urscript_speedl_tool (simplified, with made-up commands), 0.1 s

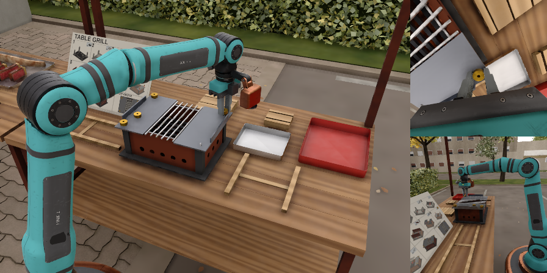R 66 646 1051, 0 100 0, 69 0 72, 24. Base. Camera 796, 0 59 81, 100 0 0

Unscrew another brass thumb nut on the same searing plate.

speedl(in_tool([0.004, 0.000, 0.004, -0.01, -0.01, -2.03]), a=5)
rq_move(255)
set_base([0.000, 0.000, 0.00])
